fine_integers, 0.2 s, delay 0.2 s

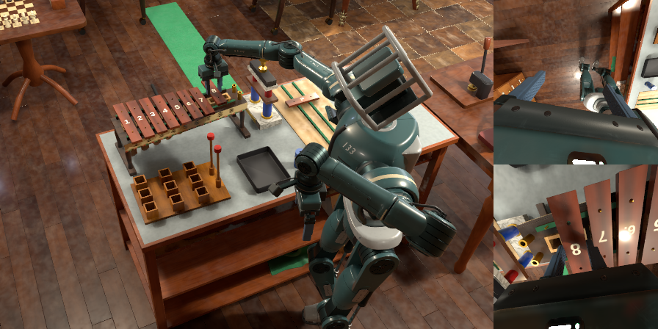R 487 -604 229, 0 1 -100, 93 37 0, 39. L 292 296 509, 0 0 -100, 0 -100 0, 110. Base. Camera 532 1145 1577, -8 -70 -71, -100 8 2
48746,-60448,22903,-17650,-25928,-110,3916,29212,29607,50865,-31414,22,-7,11000,0,0,0

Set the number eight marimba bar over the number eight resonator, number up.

48736,-60459,22230,-17648,-25956,-106,2924,29186,29654,50852,-31414,22,-8,11000,-13,-2,0
